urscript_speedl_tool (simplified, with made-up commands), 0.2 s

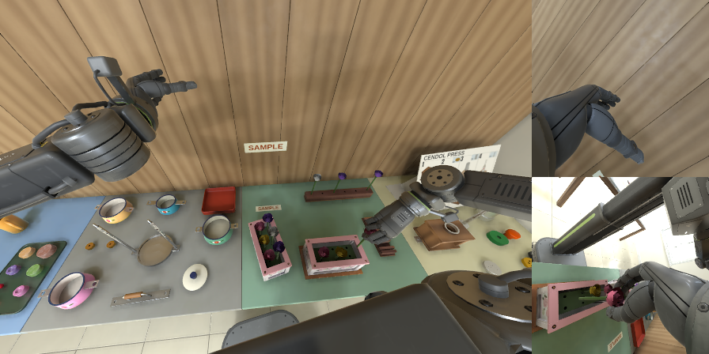R 298 477 220, -24 94 25, -70 0 -71, 30, tips 13 17 105, 20 59 105, 5 60 106, -8 34 54, -18 33 49. L -181 133 377, 55 4 83, 84 -1 -55, 81, tips 13 10 103, 18 -89 104, 3 -90 105, -11 -90 102, -24 -88 86. Base. Camera 724, 0 74 67, 100 0 0

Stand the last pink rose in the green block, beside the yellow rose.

right: speedl(in_tool([0.057, 0.022, 0.090, -0.08, -0.02, -0.20]), a=5)
right: rq_move(171)
right: set_thumb([0.000, 0.000, 0.000])
right: set_index([0.000, 0.000, 0.000])
right: set_middle([0.000, 0.000, 0.000])
right: set_ring([0.000, 0.000, 0.000])
right: set_little([0.000, 0.000, 0.000])
left: speedl(in_tool([0.000, 0.000, 0.000, 0.00, 0.00, 0.00]), a=5)
left: rq_move(0)
left: set_thumb([0.000, 0.000, 0.000])
left: set_index([0.000, 0.000, 0.000])
left: set_middle([0.000, 0.000, 0.000])
left: set_ring([0.000, 0.000, 0.000])
left: set_little([0.000, 0.000, 0.000])
set_base([0.000, 0.000, 0.00])
